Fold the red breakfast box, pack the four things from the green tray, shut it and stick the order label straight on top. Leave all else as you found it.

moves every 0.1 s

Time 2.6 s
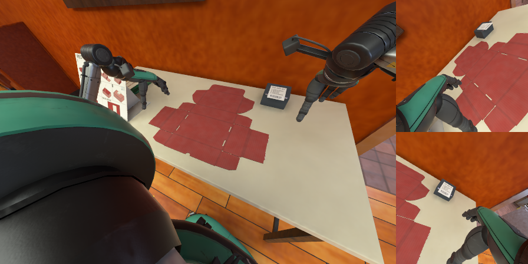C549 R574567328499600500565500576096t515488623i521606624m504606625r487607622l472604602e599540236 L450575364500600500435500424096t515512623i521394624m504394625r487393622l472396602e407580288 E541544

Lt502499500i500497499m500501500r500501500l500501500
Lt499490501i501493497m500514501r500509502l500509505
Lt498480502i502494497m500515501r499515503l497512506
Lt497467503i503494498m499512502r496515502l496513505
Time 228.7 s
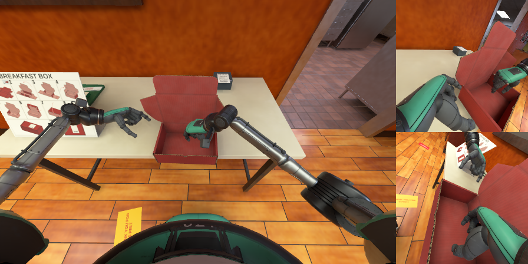C552 R496621331500600500413500549032t515514625i515579625m506543574r490541566l479539559e582587269 L438606342575560473466501406054t515501624i515406625m506456574r490459566l479461560e390576250 E500548

R500524500 L480501501496484489500
R500524500 L481502500496484489500
R500523500 L485501504497486490500
R500518500 L494502515498491494500
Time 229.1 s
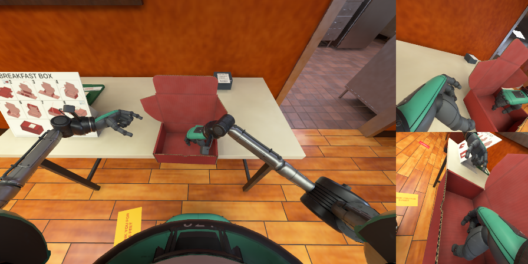C552 R496630331500600500413500549032t515514625i515579625m506543574r490541566l479539559e582589267 L431606345588547488486500401054t515501624i515406625m506456574r490459566l479461560e389578243 E500548

R500514500 L503501526
R500512500 L507501532500500500500
R501513500 L507501529
Rt500502500 L505501517
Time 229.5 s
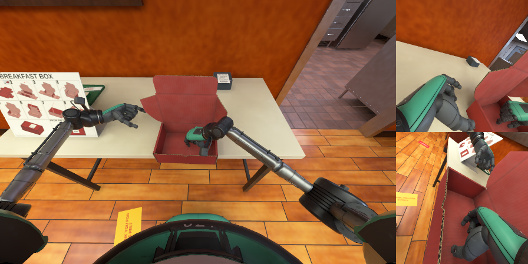C551 R496632332500600501413500549034t515512624i515578625m506543574r490541566l479539559e581590267 L433606356588546488487500401054t515501624i515406625m506456574r490459566l479461560e394579254 E500548

R502514499i500502501
Rt499504500
Ri500503501
Rt499505500
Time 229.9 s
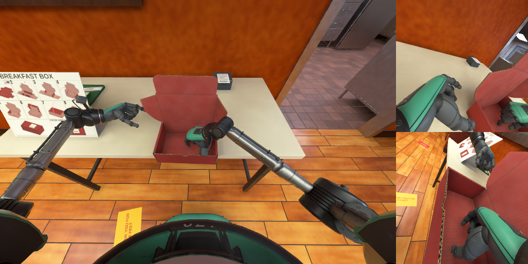C551 R496632332499600501413499549034t515512624i515578625m506543574r490541566l479539559e581590267 L434606357588546488487500401054t515501624i515406625m506456574r490459566l479461560e395580256 E500548

Rt499506500i500504500
L498501503
L497501503
Rt499506500
Rt499507500i500504501
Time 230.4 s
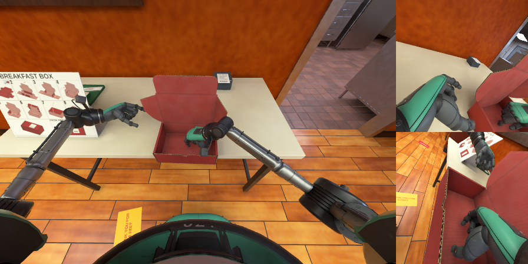C551 R496632332500600501413499549033t515512624i515578625m506543574r490541566l479539559e581590267 L433606357588546489487500401054t515501624i515406625m506456574r490459566l479461560e395579256 E500548

hold
Lt500498500
Rt499508500 L510501501t500492500i500506500
Ri500505500 L524501500500501500500t500487500i500511500
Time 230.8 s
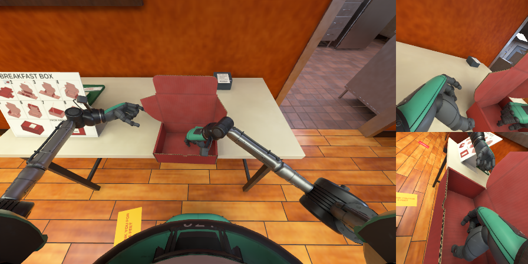C551 R496632332499600501413499549033t515513624i515578625m506543574r490541566l479539559e581590267 L436606357588546488487500401048t515496624i515409626m506456574r490459566l479461560e395580256 E500548

L529501496t500487500i500511500
Rt499509500 L526500491500499501500t500495500i500509500
L519499481500496503500t500496500e487496474
L514499471500493506500t500497500i500504500
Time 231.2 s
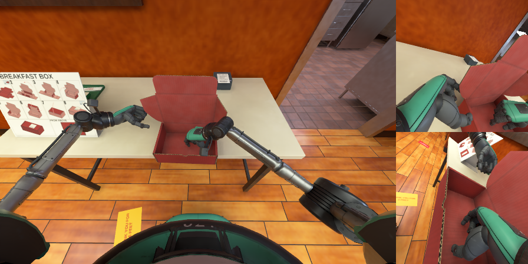C551 R496632332500600500413500549033t515513625i515579625m506543574r490541566l479539559e581590267 L445606351586549492490500400034t515487624i515419626m506456574r490459566l479461560e393581250 E500548

L517499468499491508500t500501500i500501500
Rt499509500 L527499472499490508500t500499500i501504500
Ri501505501 L536499481499491507500t501488499i503517499m500500498r500500498l500500498
L539499491499493505500t501490499i503514499m500500497r500500497
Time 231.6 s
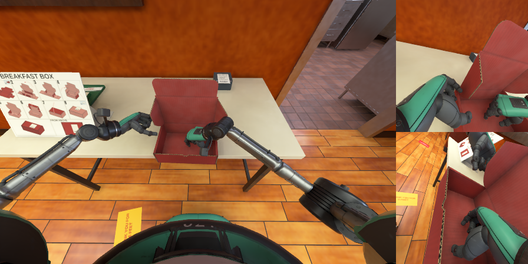C551 R496632332500600500413500549033t515513625i515579625m506543574r490541566l479539559e581590267 L456606341581559503505500400026t515481624i514422625m506456573r490459565l479461559e384572238 E500548

Rt499510499 L515500500500499501500t500493499i502512499m500500497l500500497e502503502
L480502507500505497500t499507501i500493501m500500502r500500502l500500501e505508497
L456503506500507499500i499488501m500500502r500500502e499499494
R500514500 L451501499500506507500i499487501
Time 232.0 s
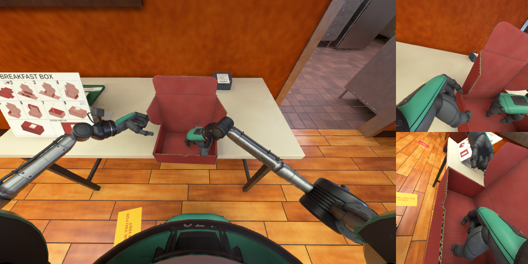C551 R496632332499600501413499549032t516514624i515580626m506543574r490541566l479539559e581590267 L448606341580559500500500400030t515484625i515421626m506457574r490460565l478461559e384573237 E500548

L459492493501504514500t500503500i500496500m500500501r500500501
L475479492503502515500i500501500
Rt498510499i500504500 L491466493505501514500
L503456493505500512500
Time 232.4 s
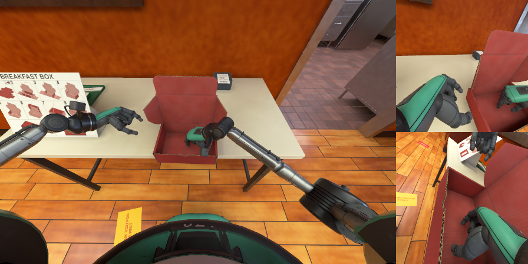C551 R496632332499600501413499549033t515514624i515580625m506543574r490541566l479539559e581590267 L438596337566575502497505400032t515485624i515420626m506457574r490460566l478461559e376558234 E500548

L512451496506500511500i500501500
L518451500506499511500
L520452506506499513500
Ri500503501 L522453511505498514500e496420529
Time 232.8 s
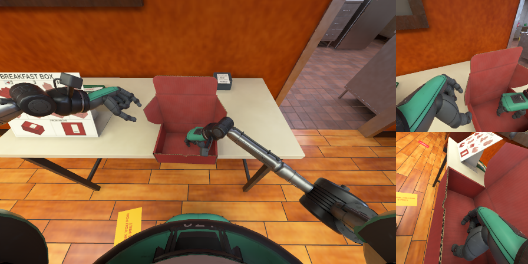C551 R496632332500600501413499549033t515514624i515580625m506543574r490541566l479539559e581590267 L445575338552585510497514401032t515485624i515420626m506457574r490460566l478461559e372540237 E500548

L523455513504498514500e507407532
L526456513504498513500
L528460515505497513500
L532470518506497513500
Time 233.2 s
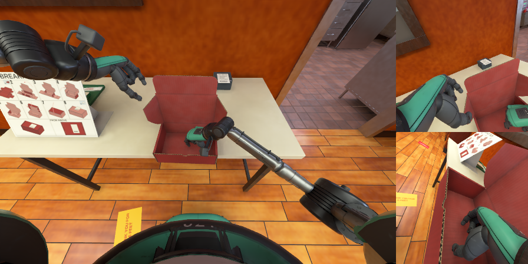C551 R496632332499600501413499549031t515515624i515579626m506543574r490541566l479539559e581590267 L456557343534592518497520402032t515485624i515420626m506457574r490460566l478461559e378505249 E500548

L538482522506497513500
Rt499508500i500504500 L544490525507496513500
L548495525508496513500e549472547
Rt499507500 L549497526509497512500e545491549
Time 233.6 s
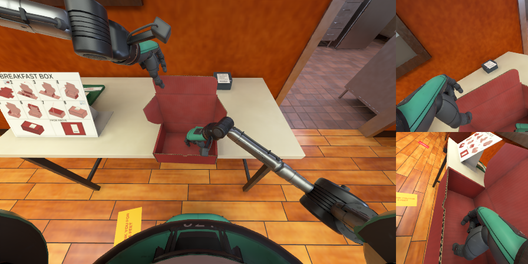C551 R496632332499600501413499549030t514517624i515579626m506543574r490541566l479539559e581590267 L475552352515594529497530405032t515485624i515420626m506457574r490460566l478461559e397487267 E500548

L538498521507497509500e533502539
Rt499506500 L518499512
Rt499505500
hold
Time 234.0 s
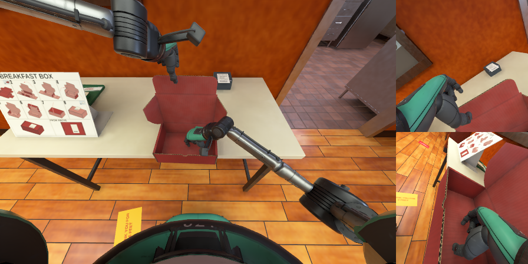C551 R496632332500600501413499549030t514516624i515579625m506543574r490541566l479539559e581590267 L482551356509594534497534406032t515485624i515420626m506457574r490460566l478461559e406487277 E500548

Ri499504500 L498501502
Rt500504500
hold
L500502503
Rt501503500
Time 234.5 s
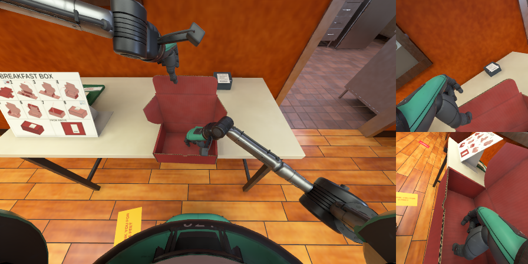C551 R496632332500600501413500549030t514516624i515579625m506543574r490541566l479539559e581590267 L482551356509594534497534406032t515485624i515420626m506457574r490460566l478461559e406487277 E500548

hold
hold
Rt501503500i500505500 L502510504502500500500t500494500i500506500e498510508
Rt501502500 L504517505504501500500t500489500i500511500e496519514
L503519507t500488500i500513500e497520514
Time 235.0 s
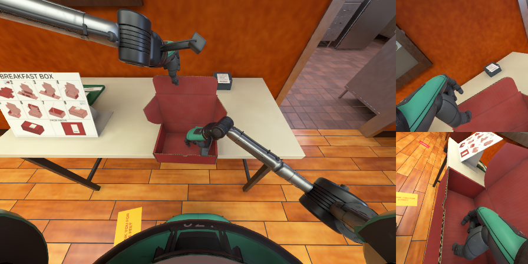C551 R496632332500600501413500549030t515516624i515579625m506543574r490541566l479539559e581590267 L483555356509593536496537407025t515481625i515425626m506457574r490460566l478461559e405491280 E500548

L501515507t500493500i500505500e498515510
Rt501501501 L500514507t501492498i501510498m500500499r500500499e499514509
L501512507t500499500i500503500m499500500r499500500e499512508
Ri499505501 L501509505t500498499i500504499m499500500e500508505
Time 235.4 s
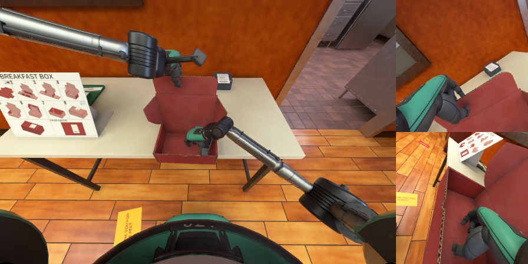C551 R496632332500600501413500549031t515515624i515580625m506543574r490541566l479539559e581590267 L484560359509592537496538407009t515471624i516436625m506457574r490460565l478461559e405497284 E500548

L500504503t501488497i502513496m500500498r500500499l501500499
Lt502474491i504525490m501500497r500500497l501500497
Rt501501500 Lt503472490i504525489
Lt502482493i502514494m500500497r500500497
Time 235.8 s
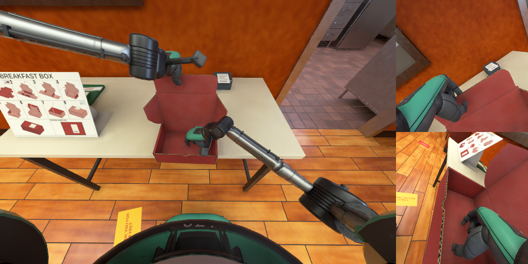C551 R496632332500600501413499549031t515515625i515579626m506543574r490541566l479539559e581590267 L484561359509592537496538407000t516461621i517448621m507456571r490460563l479461557e405497284 E500548

Rt501500500 Lt499511503i497486504m500500502r500500502l500500502
Lt500500501i499499501
Lt501487495i502512495m500500501r500499500l500499500
Lt503471487i505528486m500500497r500500497l501500497
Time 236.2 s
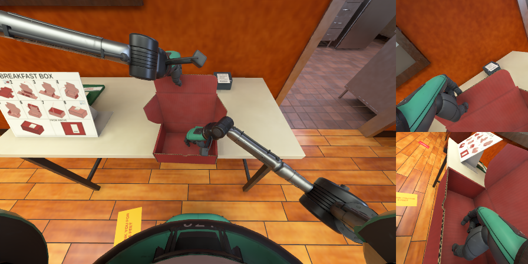C551 R496632332499600501413499549031t515515624i515579626m506543574r490541566l479539559e581590267 L484561359509592537496538407000t516462622i517446623m507456572r490460565l479460558e405497284 E500548

Lt503474488i505523488r500500497l501500497
Ri500505500 Lm500500497r500500497l501500498
Rt502500500 Li504523488m500500497r500500497l500500498
Lm500500497l500500498
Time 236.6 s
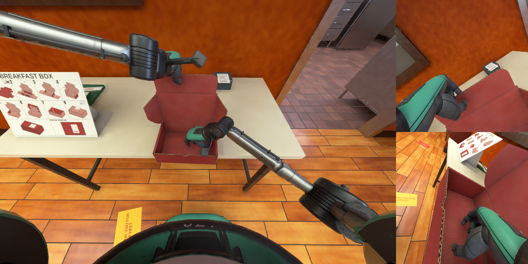C551 R496632332499600501413499549031t515515624i515579625m506543574r490541566l479539559e581590267 L484561359509592537496538407000t516459622i517447623m507456568r490460561l479460555e405497284 E500548

Lm500500497r500499497l500500498
L499501502504500499500
Rt501500501 L499503502510500498500m500500497r500499498l500499498
L499504501515501497500t503475488i504525487r500499498
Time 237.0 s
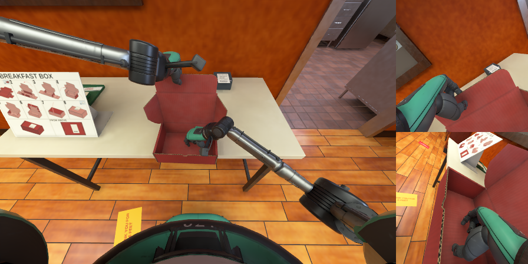C551 R496632332499600501413499549031t515515624i515579625m506543574r490541566l479539559e581590267 L484561359511590543497544410000t516459622i517447623m507456565r490459558l479460553e404499284 E500548

Rt501499501 L499506499516501496500
L498508494516502496500i505526486m500499499l500499499
L498512488516502496500r499499499
L498518491516502496500
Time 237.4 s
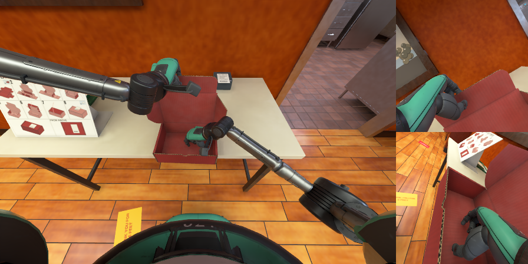C551 R496632333500600501413499549031t515515624i515580625m506543574r490541566l479539559e581590267 L484562356516576562497564423000t516458622i517446624m507455563r490458556l478459551e400505285 E500548

L498529502514503495500
Rt502498501 L498541515511504495500e507529516
Rt502497501i500503500 L498553523508504496500e523521523
L498549522504504497500e527511521
